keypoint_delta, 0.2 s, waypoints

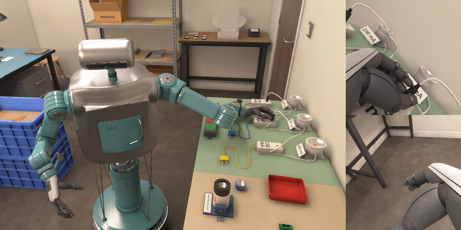R -419 844 784, 73 68 10, -12 26 -96, 96, tips 15 -12 123, 21 106 124, 4 106 125. L 497 745 1244, 69 10 -72, -72 -4 -69, 14, tips 16 -31 125, 23 -60 125, 7 -59 125. Base. Camera 1591, -1 50 87, 100 3 0

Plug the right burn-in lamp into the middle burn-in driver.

R500499500 L500499500486502487514504514t499509500i500490500m500488500 B500500500
